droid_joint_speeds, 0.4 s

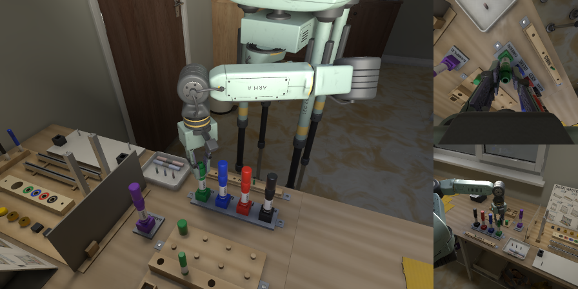R joints -67 109 79 119 68 90 -117, 629 23 871, 0 0 -100, -89 46 0, 23. Torso joints 563. Base. Camera 1020 357 1355, -64 -46 -62, -57 82 -2

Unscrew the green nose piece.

[-0.01, 0.05, 0.01, 0.00, -0.02, -0.03, -1.10, 0.68, -0.002, 0.000, 0.000, 0.000]
